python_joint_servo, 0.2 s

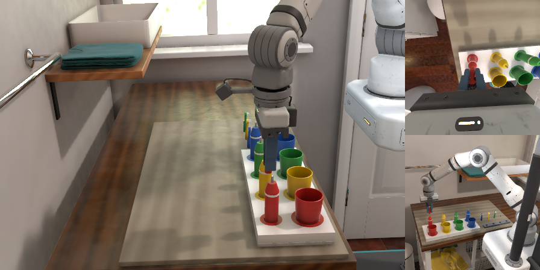R joints -47 42 85 0 53 47, 482 447 171, 1 0 -100, 0 -100 0, 13. Torso joints 564. Base. Camera 606 1225 570, 0 -92 -40, -100 1 -4
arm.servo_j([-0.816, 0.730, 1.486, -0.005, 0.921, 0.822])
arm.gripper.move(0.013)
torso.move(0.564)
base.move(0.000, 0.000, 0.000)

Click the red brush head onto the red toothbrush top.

arm.servo_j([-0.823, 0.725, 1.507, -0.005, 0.905, 0.829])
arm.gripper.move(0.000)
